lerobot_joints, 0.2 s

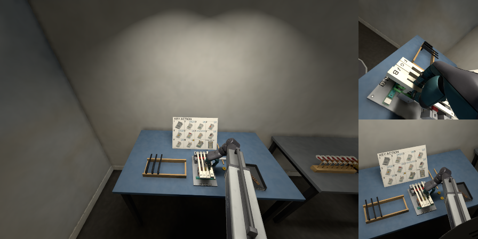R joints 16 83 105 36 -95 -101, 586 -43 108, -7 2 -100, 7 100 2, 8, tips 15 35 122, 24 58 122, 7 59 122, -8 29 70, -16 30 61. Torso joints 693. Base. Camera 43 173 872, 83 2 -56, 3 -100 0
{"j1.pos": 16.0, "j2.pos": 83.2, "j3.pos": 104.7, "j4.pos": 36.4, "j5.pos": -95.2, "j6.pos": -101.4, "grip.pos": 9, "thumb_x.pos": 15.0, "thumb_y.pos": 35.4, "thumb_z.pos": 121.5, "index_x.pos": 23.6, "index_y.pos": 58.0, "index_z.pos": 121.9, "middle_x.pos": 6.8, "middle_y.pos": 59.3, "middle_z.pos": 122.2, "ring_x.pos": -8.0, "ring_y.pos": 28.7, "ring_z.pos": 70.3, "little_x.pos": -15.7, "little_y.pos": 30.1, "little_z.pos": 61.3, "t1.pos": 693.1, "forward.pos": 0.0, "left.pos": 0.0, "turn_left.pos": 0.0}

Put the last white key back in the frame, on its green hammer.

{"j1.pos": 15.9, "j2.pos": 83.1, "j3.pos": 105.2, "j4.pos": 36.4, "j5.pos": -95.0, "j6.pos": -101.5, "grip.pos": 0, "thumb_x.pos": 16.0, "thumb_y.pos": 46.7, "thumb_z.pos": 117.2, "index_x.pos": 22.9, "index_y.pos": 51.9, "index_z.pos": 120.0, "middle_x.pos": 5.9, "middle_y.pos": 54.2, "middle_z.pos": 119.9, "ring_x.pos": -8.2, "ring_y.pos": 28.8, "ring_z.pos": 69.0, "little_x.pos": -15.3, "little_y.pos": 30.5, "little_z.pos": 62.8, "t1.pos": 693.1, "forward.pos": 0.0, "left.pos": 0.1, "turn_left.pos": 0.0}
